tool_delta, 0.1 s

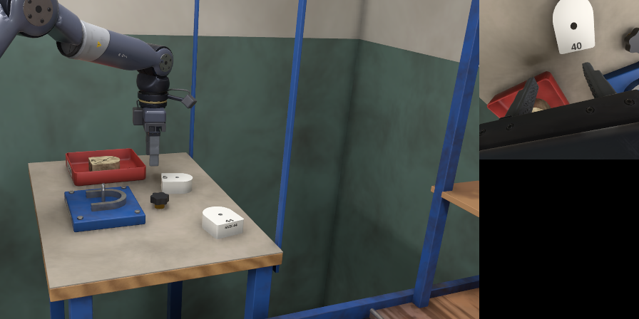R -178 424 1216, 0 100 -1, 25 -1 -97, 70. Camera 1296, 2 33 94, 100 -7 0

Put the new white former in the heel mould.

R537529503500500507500
